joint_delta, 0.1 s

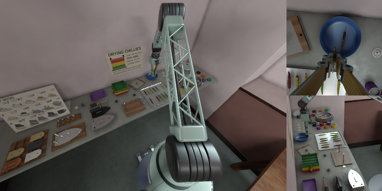R joints 26 60 74 0 47 -23, 878 -414 93, -2 1 -100, -5 -100 -1, 10. Torso joints 252. Base. Head -28 49. Camera 49 174 838, 58 -31 -75, -47 -88 0

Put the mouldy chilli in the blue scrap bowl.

R490534428503526509499 B500500500 E501499
